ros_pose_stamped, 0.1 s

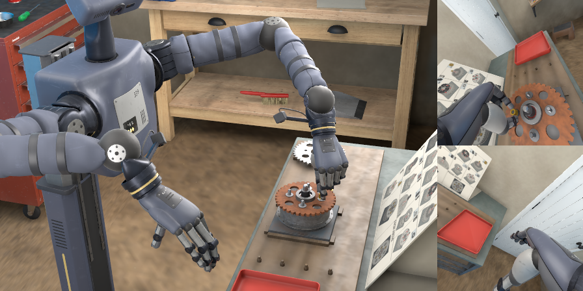R 468 -396 1106, 0 0 -100, 100 0 0, 96, tips 15 -12 123, 21 106 124, 4 106 125, -13 107 122, -28 104 102. L 586 85 973, 0 0 -100, -53 85 0, 7, tips 14 -31 124, 16 -61 126, 6 -45 64, -9 -42 57, -22 -41 51. Base. Camera 939 -1207 1826, -38 79 -48, 91 42 -4
right_pose: {position: {x: 0.4679, y: -0.3962, z: 1.1058}, orientation: {x: -0.707, y: -0.707, z: 0.000, w: 0.000}}
right_gripper: {position: 0.0960}
right_thumb: {thumb_x: 0.0149, thumb_y: -0.0120, thumb_z: 0.1231}
right_index: {index_x: 0.0211, index_y: 0.1056, index_z: 0.1242}
right_middle: {middle_x: 0.0039, middle_y: 0.1063, middle_z: 0.1253}
right_ring: {ring_x: -0.0126, ring_y: 0.1067, ring_z: 0.1216}
right_little: {little_x: -0.0282, little_y: 0.1044, little_z: 0.1022}
left_pose: {position: {x: 0.5864, y: 0.0850, z: 0.9726}, orientation: {x: -0.276, y: 0.961, z: 0.002, w: 0.003}}
left_gripper: {position: 0.0075}
left_thumb: {thumb_x: 0.0145, thumb_y: -0.0309, thumb_z: 0.1243}
left_index: {index_x: 0.0156, index_y: -0.0615, index_z: 0.1262}
left_middle: {middle_x: 0.0065, middle_y: -0.0453, middle_z: 0.0637}
left_ring: {ring_x: -0.0093, ring_y: -0.0417, ring_z: 0.0567}
left_little: {little_x: -0.0218, little_y: -0.0415, little_z: 0.0509}
base: {forward: 0.0000, left: 0.0000, turn_left: 0.000}

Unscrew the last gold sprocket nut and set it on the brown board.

right_pose: {position: {x: 0.4684, y: -0.3962, z: 1.1054}, orientation: {x: -0.707, y: -0.707, z: 0.000, w: 0.001}}
left_pose: {position: {x: 0.5873, y: 0.0855, z: 0.9716}, orientation: {x: -0.116, y: 0.993, z: 0.002, w: 0.001}}
left_gripper: {position: 0.0099}
left_thumb: {thumb_x: 0.0145, thumb_y: -0.0292, thumb_z: 0.1243}
left_index: {index_x: 0.0148, index_y: -0.0658, index_z: 0.1253}
left_middle: {middle_x: 0.0065, middle_y: -0.0426, middle_z: 0.0685}
left_ring: {ring_x: -0.0099, ring_y: -0.0406, ring_z: 0.0608}
left_little: {little_x: -0.0214, little_y: -0.0399, little_z: 0.0556}
base: {forward: 0.0000, left: -0.0001, turn_left: 0.000}
